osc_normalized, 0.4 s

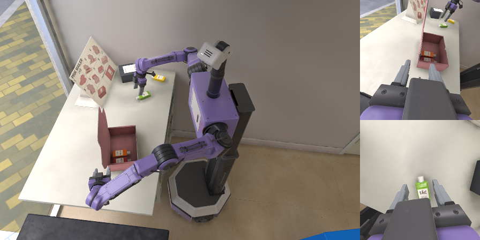R 420 -415 89, 22 11 -97, 37 -93 -2, 64. L 629 224 205, -2 -86 -50, -100 2 0, 50. Base. Camera 409 857 1394, -14 -60 -79, -98 17 5

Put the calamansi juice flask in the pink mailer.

[0.000, -0.002, -0.016, -0.006, -0.005, 0.001, -0.37, 0.000, 0.000, 0.000, 0.000, 0.000, 0.000, -0.05, 0.000, 0.000, 0.000]
